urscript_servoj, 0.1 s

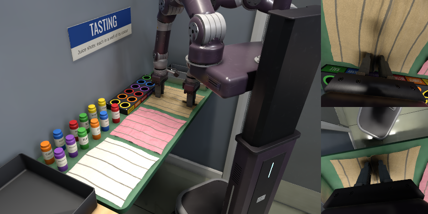R joints -52 62 24 94 4 1 12, 270 80 13, 0 0 -100, -59 81 0, 26. L joints -2 47 57 63 -1 13 38, 422 180 13, 1 0 -100, -58 81 0, 26. Torso joints 850. Base. Camera -653 732 706, 75 -39 -54, -45 -89 2
servoj([-0.9070, 1.0751, 0.4144, 1.6358, 0.0705, 0.0152, 0.2062]) # right
rq_move(185) # right
servoj([-0.0275, 0.8144, 0.9884, 1.1002, -0.0164, 0.2319, 0.6674]) # left
rq_move(184) # left
set_torso([0.850])
set_base([0.000, 0.000, 0.0000])

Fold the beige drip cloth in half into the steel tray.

servoj([-0.9067, 1.0769, 0.4190, 1.6276, 0.0760, 0.0183, 0.2007]) # right
rq_move(205) # right
servoj([-0.0293, 0.8259, 0.9849, 1.0919, -0.0140, 0.2332, 0.6669]) # left
rq_move(207) # left
set_base([0.000, 0.000, -0.0004])
